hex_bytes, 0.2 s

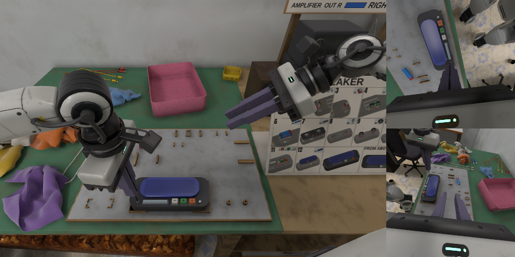R 95 311 345, -77 63 6, 4 -4 100, 26. L -144 410 208, 0 100 0, -11 0 -99, 2. Base. Head -19 45. Camera 525, 0 71 71, 100 0 0

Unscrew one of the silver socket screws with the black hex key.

800800800800800800CC080680B7FF80880231BFFF800800800800800
